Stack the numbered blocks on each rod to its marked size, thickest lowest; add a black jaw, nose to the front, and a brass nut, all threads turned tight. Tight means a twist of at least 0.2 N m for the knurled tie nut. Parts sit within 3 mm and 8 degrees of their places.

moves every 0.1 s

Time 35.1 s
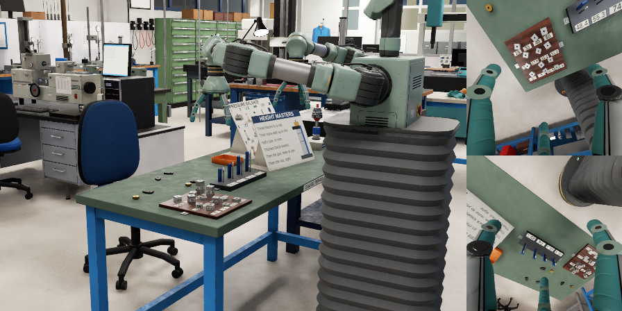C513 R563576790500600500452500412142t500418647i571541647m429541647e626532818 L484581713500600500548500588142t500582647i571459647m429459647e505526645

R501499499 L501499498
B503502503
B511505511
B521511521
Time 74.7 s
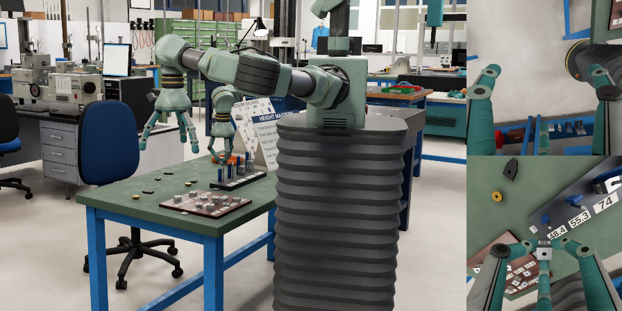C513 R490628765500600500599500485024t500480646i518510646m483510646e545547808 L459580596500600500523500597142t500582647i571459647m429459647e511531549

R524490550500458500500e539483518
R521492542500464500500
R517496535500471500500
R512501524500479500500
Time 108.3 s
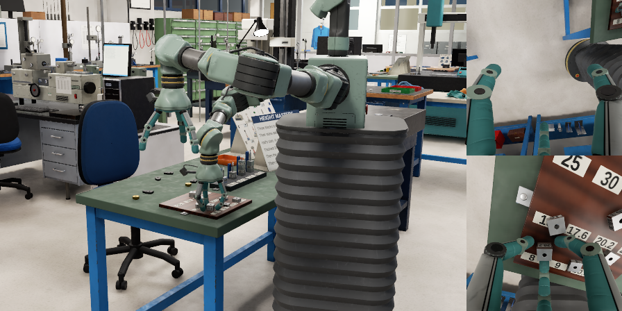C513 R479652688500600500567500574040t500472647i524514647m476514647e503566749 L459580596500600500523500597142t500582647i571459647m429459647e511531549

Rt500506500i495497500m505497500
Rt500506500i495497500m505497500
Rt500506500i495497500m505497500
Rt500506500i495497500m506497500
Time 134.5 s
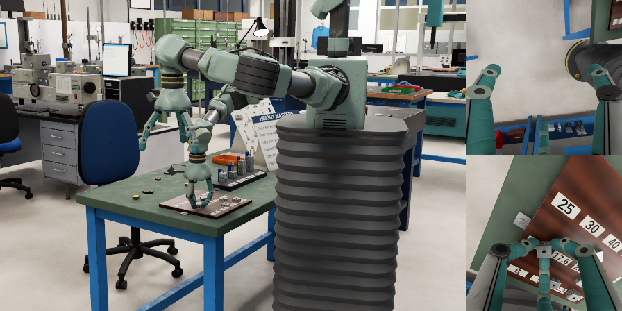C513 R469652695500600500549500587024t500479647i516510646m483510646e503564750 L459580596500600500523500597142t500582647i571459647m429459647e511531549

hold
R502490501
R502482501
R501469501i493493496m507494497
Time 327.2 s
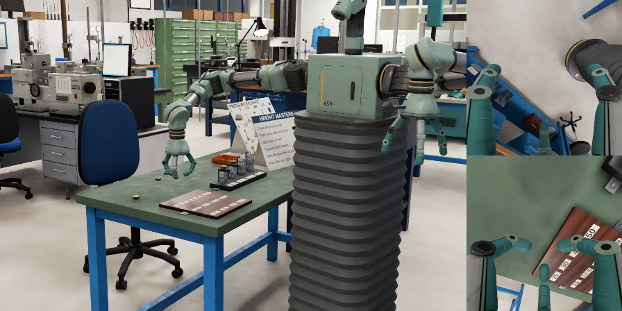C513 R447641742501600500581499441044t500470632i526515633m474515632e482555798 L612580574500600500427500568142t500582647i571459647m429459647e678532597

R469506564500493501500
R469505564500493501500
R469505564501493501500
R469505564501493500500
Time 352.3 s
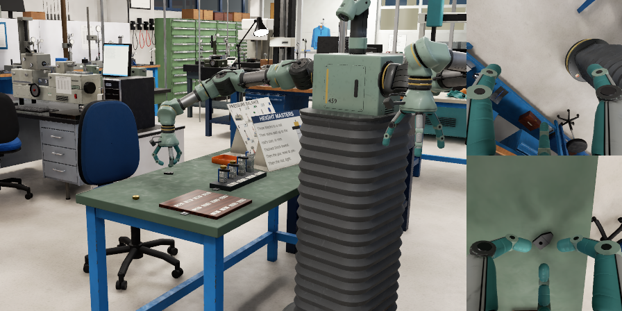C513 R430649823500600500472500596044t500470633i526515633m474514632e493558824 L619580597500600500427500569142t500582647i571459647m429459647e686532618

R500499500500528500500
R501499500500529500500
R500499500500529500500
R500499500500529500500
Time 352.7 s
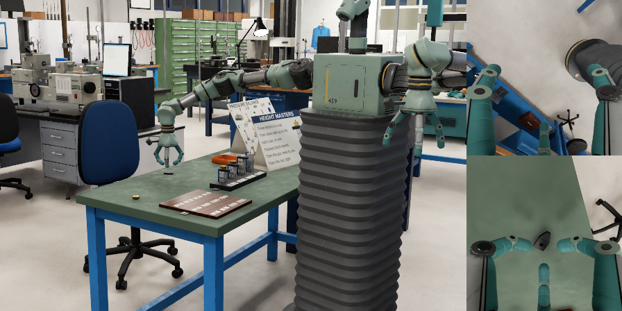C513 R430650823500600500504500600044t500470633i526515633m474514632e493559824 L619580597500600500427500569142t500582647i571459647m429459647e686532618

R500499500500529500500
R501499500500529500500
R501499500500529500500
R501499499500528500500
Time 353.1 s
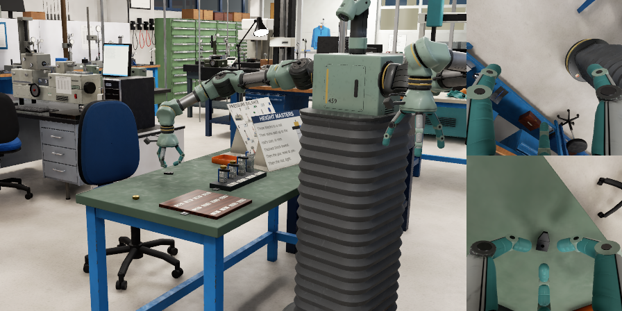C513 R430650823501600500535500594044t500470633i526515633m474514632e493559823 L619580597500600500427500569142t500582647i571459647m429459647e686532618

R500499499500528500500
R500499500500528500500e498499495
R500499500500529501500
R500499500501529501500
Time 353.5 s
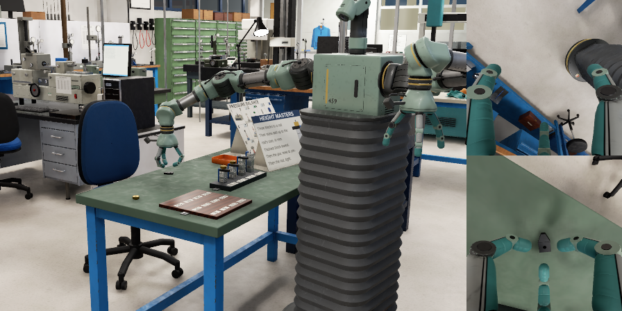C513 R429650823500600500563500578044t500470633i526515633m474514632e492559822 L619580597500600500427500569142t500582647i571459647m429459647e686532618

R501499500500529500500
R501499500500529500500
R501499500500529500500
R500499499500529500500
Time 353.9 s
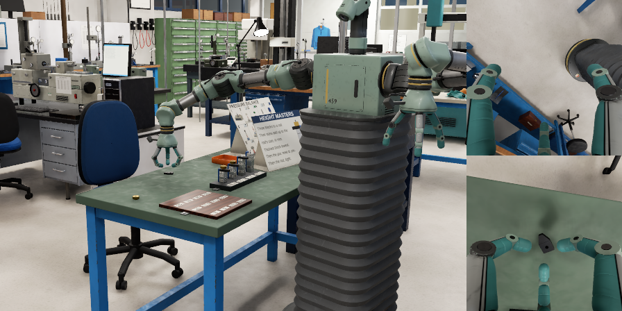C513 R429650823500600500584500554044t500470633i526515633m474514632e492559822 L619580597500600500427500569142t500582647i571459647m429459647e686532618

R500499500500529500500
R500499499500529500500
R501499499500528500500
R501499499500527500500
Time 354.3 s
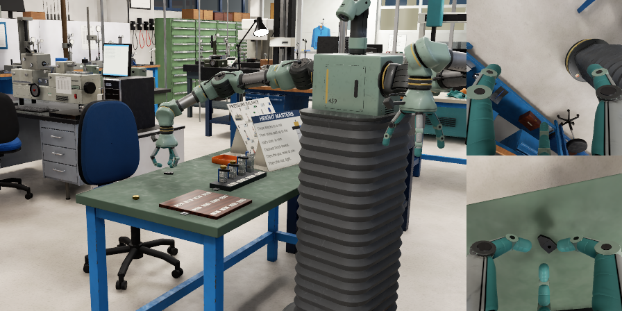C513 R429651822500600500596500528044t500470633i526515633m474514632e492560821 L619580597500600500427500569142t500582647i571459647m429459647e686532618

R501500500500524500500
R501502500500520500500
R501506500500515500500
R501512500
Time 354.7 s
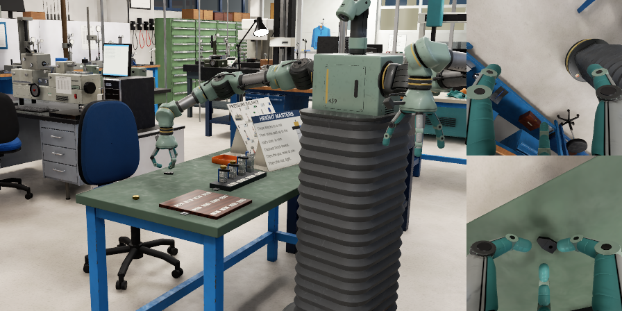C513 R429652822500600500600500503044t500470633i526515633m474514632e491561820 L619580597500600500427500569142t500582647i571459647m429459647e686532618

R501517500
R501518500
R501517500t500506500i496498500m503499500
Rm504498500
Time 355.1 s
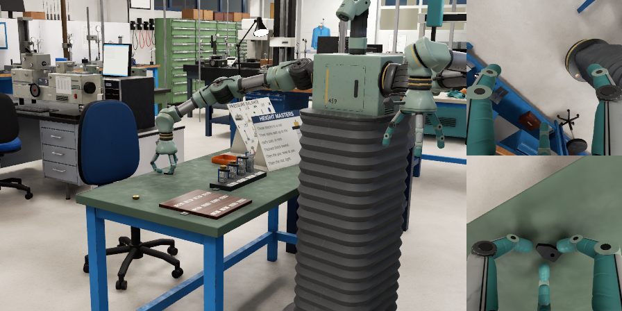C513 R429658822501600500600499501040t500473633i525514633m475514632e491566817 L619580597500600500427500569142t500582647i571459647m429459647e686532618

R502505500t500506500i496497500
Rt500504500i496497500m504498500
Ri496497500m504498500
Rt500502500i495498500m504498500
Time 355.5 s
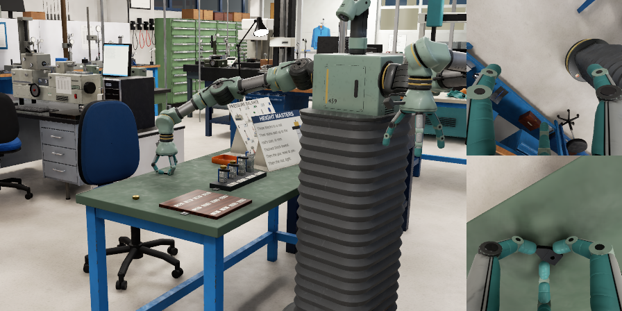C513 R429659822500600500600500501029t500478633i520511633m480512632e490567816 L619580597500600500427500569142t500582647i571459647m429459647e686532618

Rt500503500i495498500m504498500
Rt500503500i499500500m504498500
Rt500499499i498499499m501499499
Rt500501498i495498497m504498497
Ri494497497
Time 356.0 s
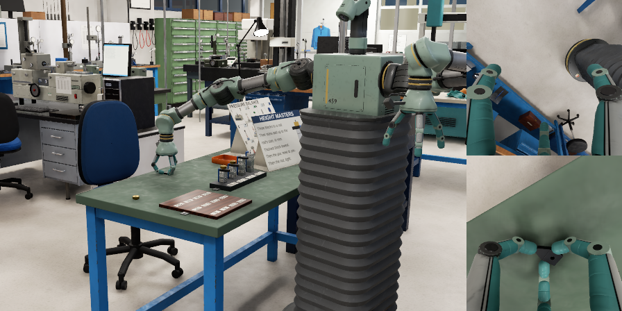C513 R429659822500600500600500501027t500478632i519510633m481510632e490567816 L619580597500600500427500569142t500582647i571459647m429459647e686532618

hold
Ri495498498
hold
Rm505499498
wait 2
R501495500
R501491500
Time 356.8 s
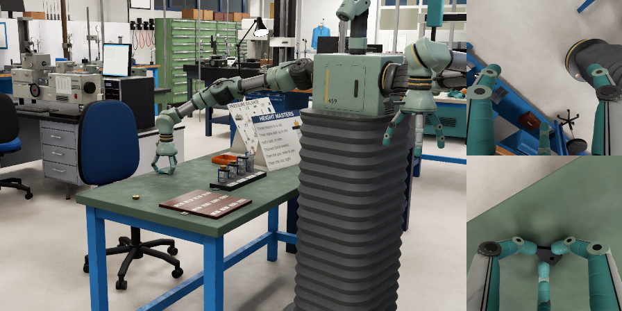C513 R429659822500600500600500501026t500479632i518510633m481510632e490567816 L619580597500600500427500569142t500582647i571459647m429459647e686532618

R501484501i495498497
R501478500
R502469499500499500500
R504463496500496500500
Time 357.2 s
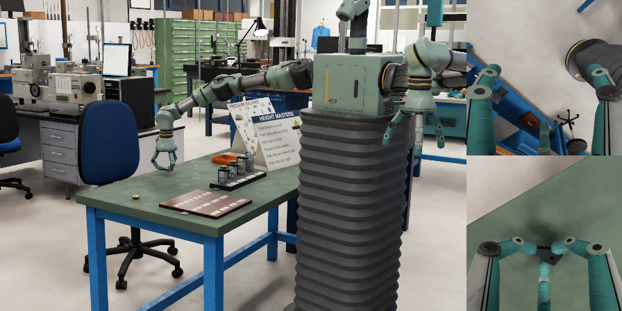C513 R429654822500600500600500502026t500479632i518510633m481510632e491562819 L619580597500600500427500569142t500582647i571459647m429459647e686532618

R507464489500489500500
R510469481500482500500
R514476471500473500500
R517481463500465500500
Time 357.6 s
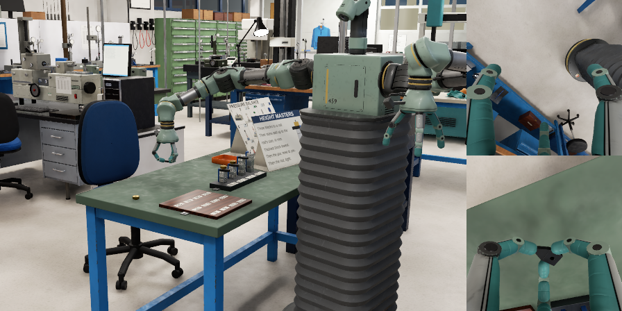C513 R431644817500600500598500518026t500479632i518510633m481510632e494554826 L619580597500600500427500569142t500582647i571459647m429459647e686532618

R519483456500459500500
R521484453500455500500
R522483451500454500500t500501500
R523483451499453500500
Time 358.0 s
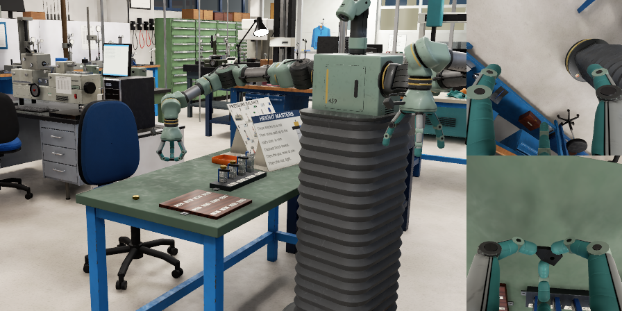C513 R437639803500600501579499561026t500479632i518510633m481510632e496551829 L619580597500600500427500569142t500582647i571459647m429459647e685532618

R523483450499453500500
R523484450499453500500
R522484450500453500500
R522484450500453500500
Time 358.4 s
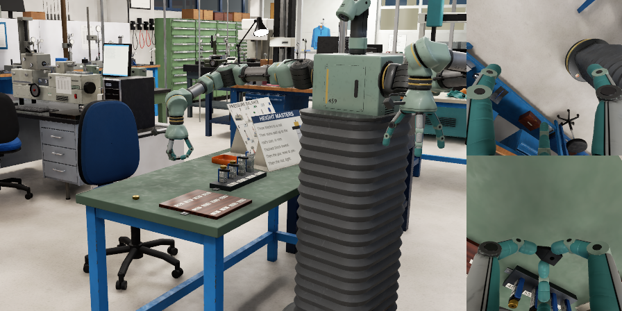C513 R444634787500600500538500592026t500479632i518510633m481510632e495550828 L619580597500600500427500569142t500582647i571459647m429459647e685532618

R522484450500452500500
R522483450500453500500
R523484451500453500500e487501480
R523483451500453500500e486499477
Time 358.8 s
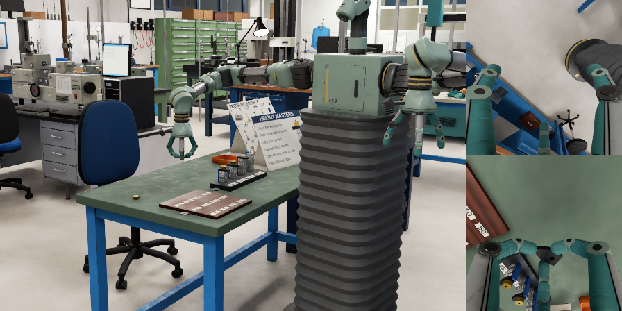C513 R450629770500600500486500599026t500479632i518510633m481510632e492551824 L619580597500600500427500569142t500582647i571459647m429459647e686532618

R523484451500452499500
R523483451500452499500m506500497
R522484450500453499500
R522484451500453500500
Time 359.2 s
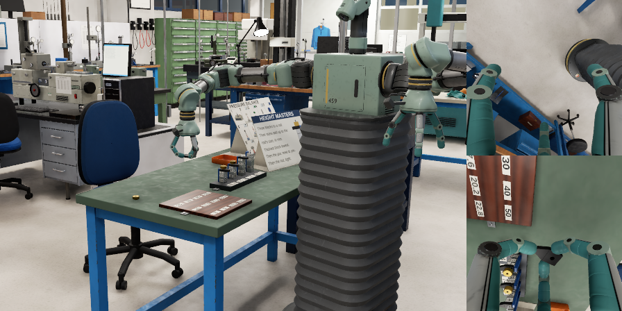C513 R457625754500600500438500578026t500479632i519510633m482511632e488551816 L619580597500600500427500569142t500582647i571459647m429459647e686532618

R522484452499454500500
R521485454499455500500
R520486458500459500500
R517487462500464500500m505499498
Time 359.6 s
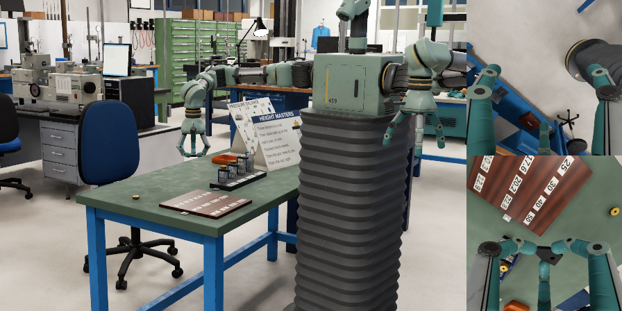C513 R464620739500600500408500539026t500479632i519510633m482511632e484550806 L619580597500600500427500569142t500582647i571459647m429459647e686532618

R514490469500470500500
R512494475500476500500
R509501483500483500500
R506505490500489500500
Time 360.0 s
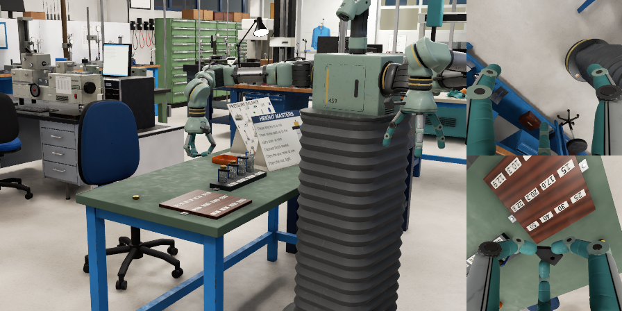C513 R467618730500600500401500510026t500479632i519510633m482511632e481550799 L619580596500600500427500569142t500582647i571459647m429459647e686532618

R503505495
hold
hold
Ri494499497
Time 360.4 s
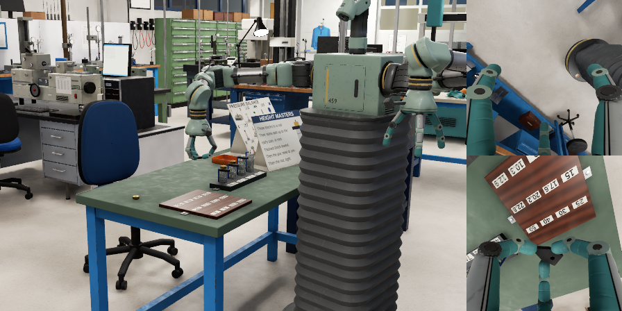C513 R468620729500600500400500505026t500479632i519510633m482511632e481550797 L619580597500600500427500569142t500582647i571459647m429459647e686532618

hold
hold
Rm505498497
hold
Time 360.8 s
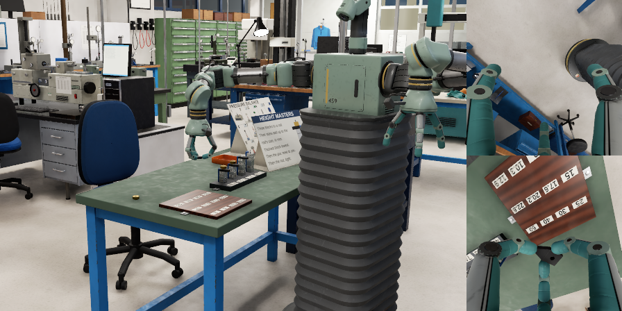C513 R468620728500600500400500505026t500479632i519510633m482511632e481550797 L619580597500600500427500569142t500582647i571459647m429459647e686532618

R500499502
hold
hold
hold
hold
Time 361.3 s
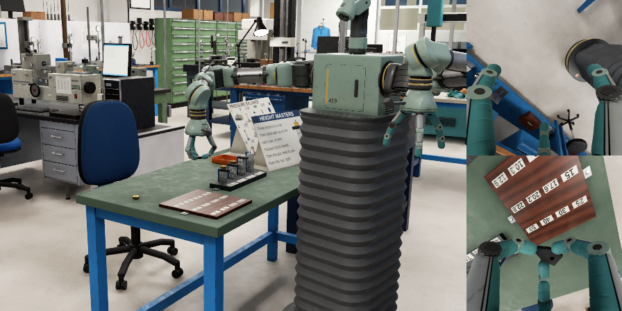C513 R468620729500600500400500505026t500479632i519510633m481510632e481550797 L619580597500600500427500569142t500582647i571459647m429459647e686532618

B498501497
B493503487
B485506472
B477509458
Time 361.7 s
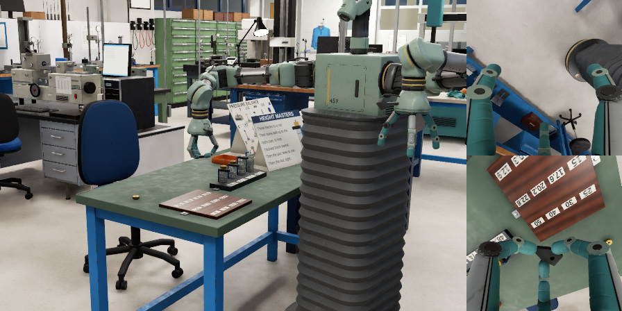C513 R470621736500600501400500510026t500479632i519510633m481510632e486550804 L615581597500600500430500572142t500582647i571459647m429459647e684532617

B471512446
B466515437
B463517430
B462518427
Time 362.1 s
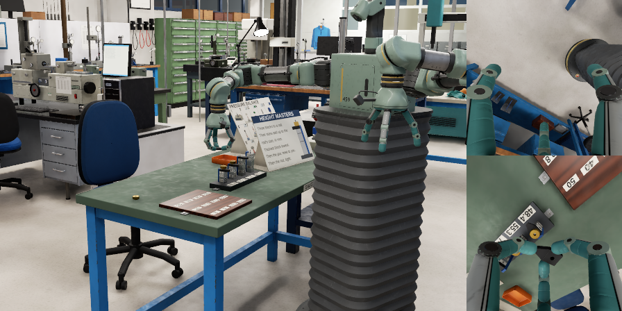C513 R488620773500600500405500530026t500479632i519510633m481510632e513550833 L602580608500600500446500584142t500582647i571459647m429459647e674532612

B462518427
B463517431
B467515437
B472512446
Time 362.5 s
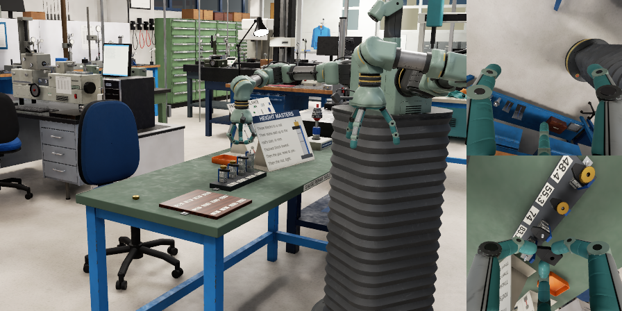C513 R512620803500600500412500548026t500479632i519510633m481510632e549551857 L591580618500600500464500593142t500582647i571459647m429459647e661532609

B478509458
B485506472
B493503487
hold
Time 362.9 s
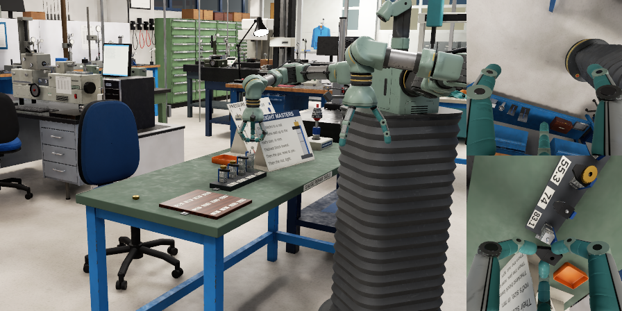C513 R521620813500600500416500554026t500479632i519510633m481510632e566551865 L587580623500600500471500596142t500582647i571459647m429459647e655532609

hold
Ri494498496
hold
hold
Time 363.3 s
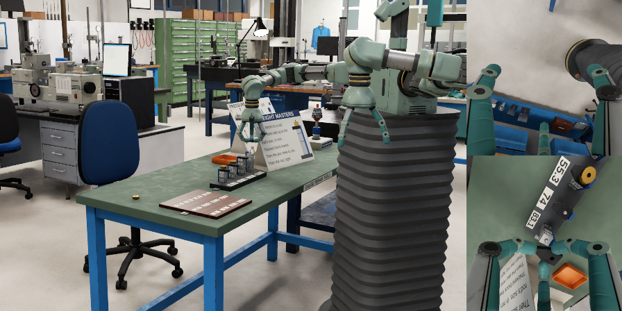C513 R521620813500600500416500554026t500479632i519510632m481510632e566551866 L587580623500600500471500596142t500582647i571459647m429459647e655532609

hold
Ri494498497
Rm506499497
hold
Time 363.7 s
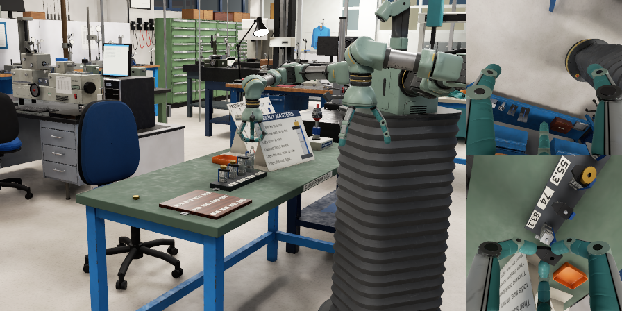C513 R521620813500600500416500554026t500479632i519510632m481510632e566550866 L587580623500600500471500596142t500582647i571459647m429459647e655532609

hold
hold
R502492501
R502487500
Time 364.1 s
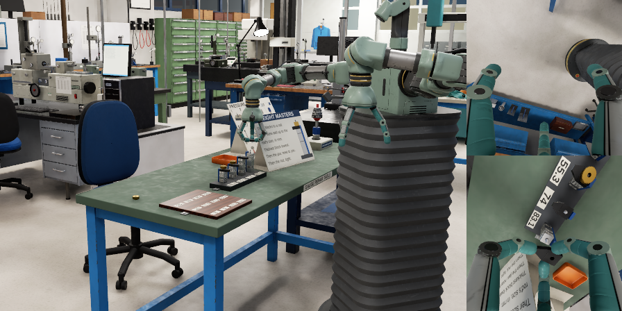C513 R521620813500600500416500554026t500479632i519510632m481510632e566550866 L587580623500600500471500596142t500582647i571459647m429459647e655532609

R502485500
R502488500
R503496501
R503504501
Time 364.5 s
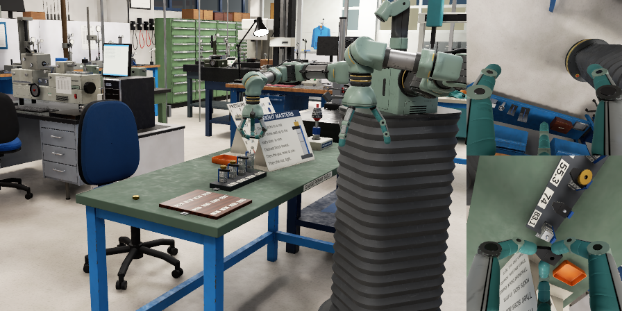C513 R521617812500600500416500554026t500479632i519510632m481510632e567549866 L587580623500600500471500596142t500582647i571459647m429459647e655532609

R504509500
R504513500500501500500
R504517500i494499497
R503521500
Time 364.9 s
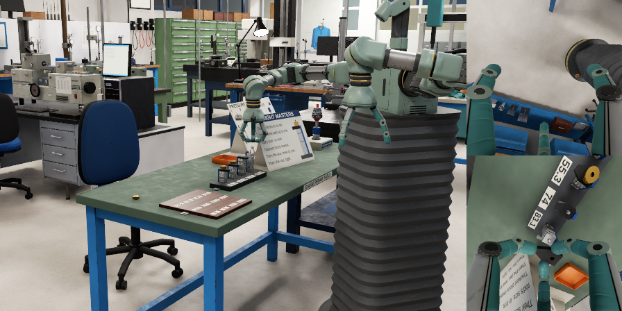C513 R522621812500600500416500555026t500479632i519510632m481510632e567551866 L587580623500600500471500596142t500582647i571459647m429459647e655532609

R503520501
R502517500
R502510500
R501505500499500501500
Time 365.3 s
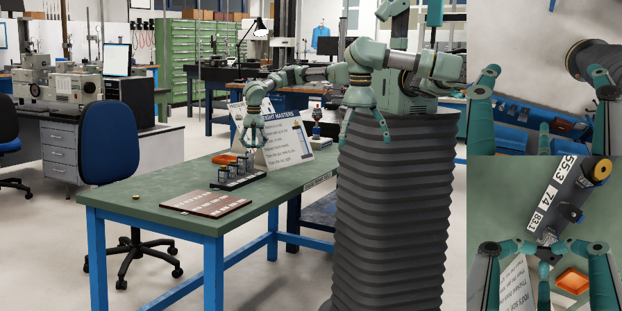C513 R523627812500600500416500555026t500479632i519510632m481510632e567553866 L587580623500600500471500596142t500582647i571459647m429459647e655532609

hold
hold
hold
hold
R502500500500498500500
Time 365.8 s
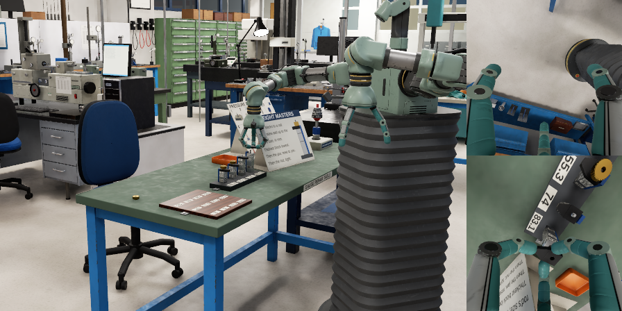C513 R522627812500600500417500555026t500479632i519510632m481510632e567554866 L587580623500600500471500596142t500582647i571459647m429459647e655532609

R502501500500496500500
R502502500501495501500
R502502500500495501500
R502503500500496501500
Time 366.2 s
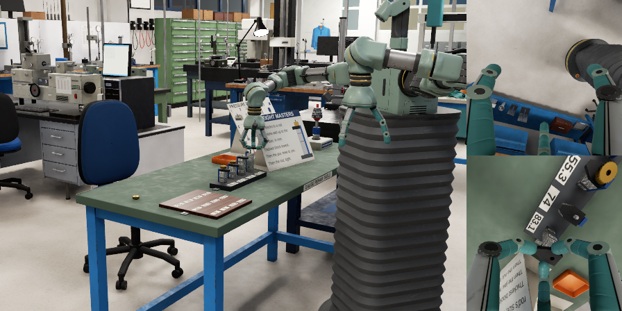C513 R523628812499600500414499551026t500479632i519510632m481510632e567554866 L587580623500600500471500596142t500582647i571459647m429459647e655532609

R501504501
R501505501
R501505501
hold
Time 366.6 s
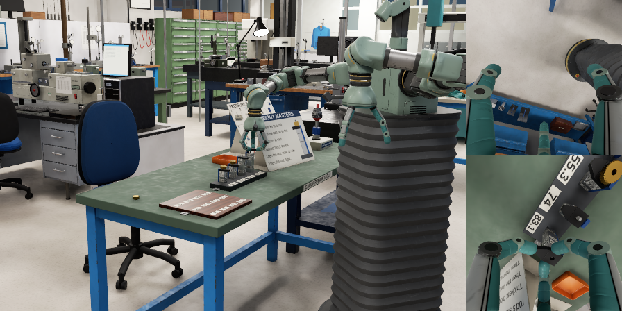C513 R523630812499600500413499549026t500479632i519510632m481510632e567555866 L587580623500600500471500596142t500582647i571459647m429459647e655532609

R501501500
hold
R501499500
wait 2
R501502500
R501504500
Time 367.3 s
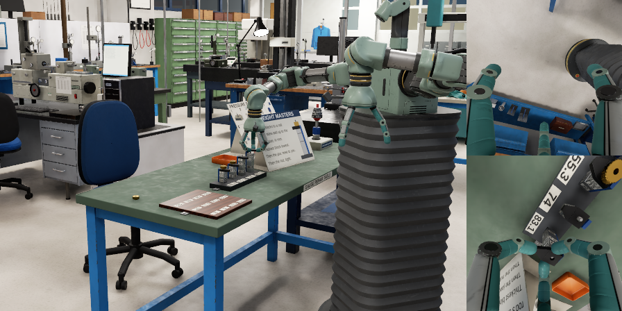C513 R523631812499600500413499549026t500479632i519510632m481510632e567555866 L587580623500600500471500596142t500582647i571459647m429459647e655532609

R501507500
R501507500t500501500i495499498m505499498
R501505500t500501500i498500499m502500499
Rt500499500i501500500m499500500
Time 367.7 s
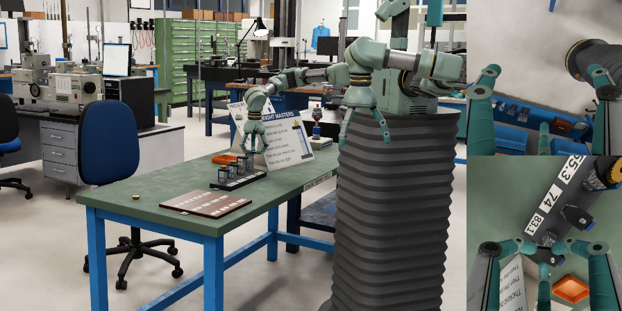C513 R523633812499600500413499549026t500479632i518510632m482510632e567556866 L587580623500600500471500596142t500582647i571459647m429459647e655532609

Rt500497500i503501500m497501500
Rt500496500i503502500m497502500
Rt500495500i504502500m496503500
Rt500494500i505504500m495504500
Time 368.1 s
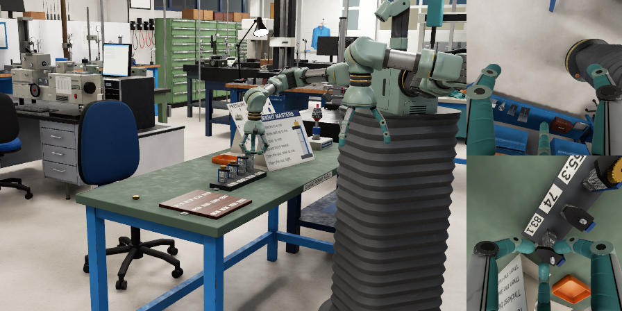C513 R523633812499600500413499549035t500474632i522512632m478512632e567556865 L587580623500600500471500596142t500582647i571459647m429459647e655532609

hold
Ri503502500
hold
R501497501
R501491501
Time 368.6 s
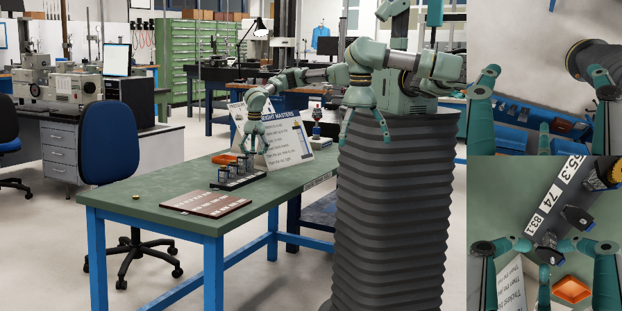C513 R523633812499600500413499549043t500470632i526515632m474515632e567556865 L587580623500600500471500596142t500582647i571459647m429459647e655532609

R501483501
R501474500500500499500
R501469500
R501471500
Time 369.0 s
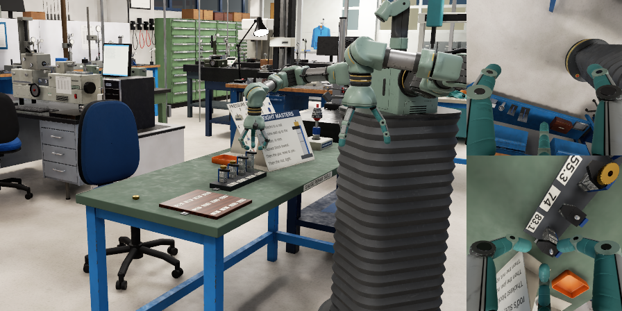C513 R523627812499600500413499549043t500470632i526515632m474515632e567553866 L587580623500600500471500596142t500582647i571459647m429459647e655532609

R501477500
R501485501
hold
hold
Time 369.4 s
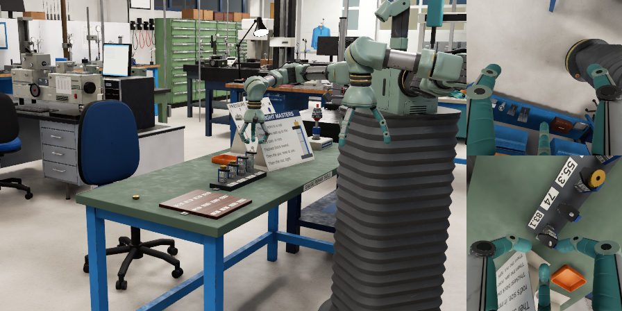C513 R523621812500600500413500549043t500470632i526515632m474515632e567551867 L587580623500600500471500596142t500582647i571459647m429459647e655532609

hold
hold
B502500503
B507499511
B514498524
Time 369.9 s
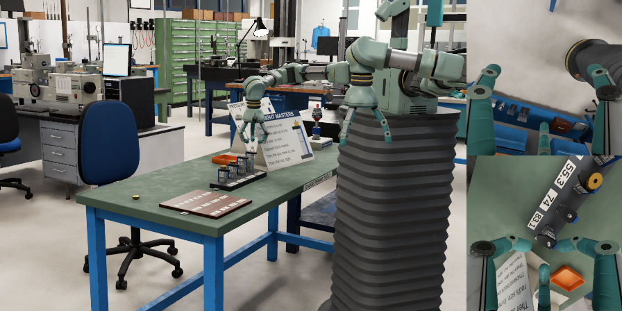C513 R521621811500600500412500548043t500470632i526515632m474515632e565551865 L588580622500600500470500595142t500582647i571459647m429459647e656532608

R499500499 B522498537
B529498548
B536498557
B540498565
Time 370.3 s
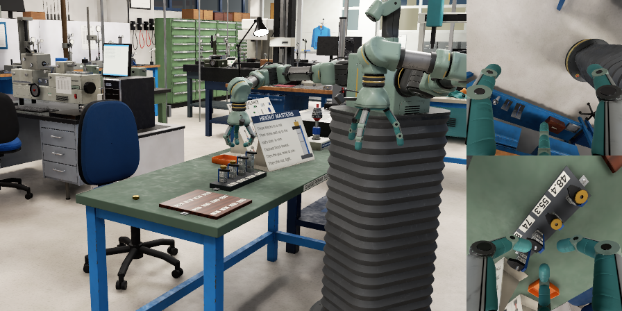C513 R503621789500600500407500536043t500470632i526515632m474515632e539551848 L594580611500600500457500590142t500582647i571459647m429459647e664532607

B544498572
B546498576
B547498578
B547498577
